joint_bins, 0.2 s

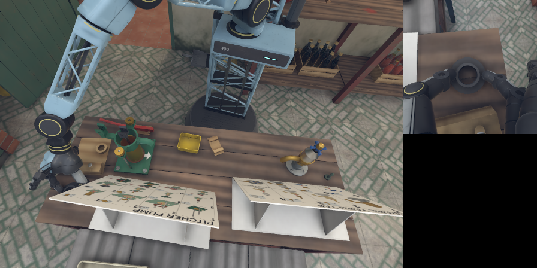R joints 37 63 5 70 36 24 23, 896 -462 29, 53 1 -85, 3 -100 1, 50, tips 0 -39 175, 30 111 168, 0 34 178, -30 111 167. Torso joints 530. Base. Camera 964 27 780, -50 -10 -86, -27 96 5

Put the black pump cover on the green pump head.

128 128 128 128 128 128 128 59 128 128 128 128 124 131 128 128 128 128 124 131 128 128 128 128
